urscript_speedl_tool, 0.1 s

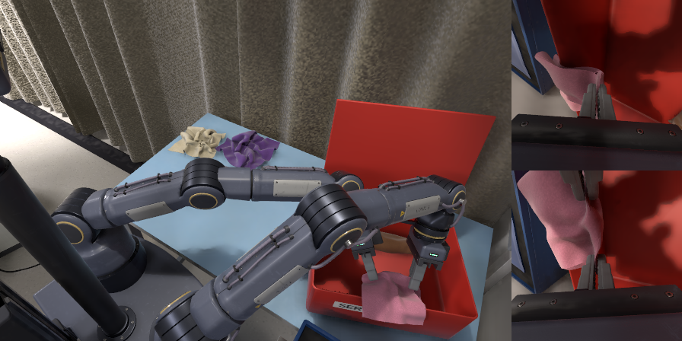R 367 725 340, -13 87 -48, 21 49 84, 4. L 276 722 361, 34 76 -55, 24 50 83, 3. Base. Camera 868, 0 72 70, 100 0 0

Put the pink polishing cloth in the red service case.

speedl(in_tool([-0.003, 0.041, 0.037, 0.00, 0.00, 0.00]), a=5) # right
rq_move(251) # right
speedl(in_tool([0.013, 0.032, 0.028, 0.00, 0.00, 0.00]), a=5) # left
rq_move(253) # left
set_base([0.000, 0.000, 0.00])
